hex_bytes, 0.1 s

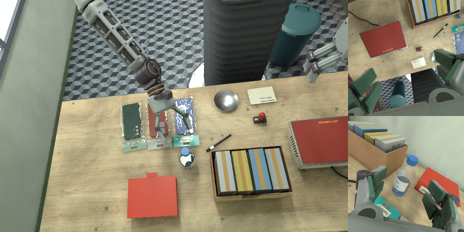R -84 755 289, 38 42 -82, -90 -4 -44, 86. L 326 502 329, 0 100 0, -100 0 -5, 112. Camera 897, -11 90 42, 99 12 0

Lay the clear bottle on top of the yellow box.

7E88028147DC7FF8163BB8047FE802800800800000
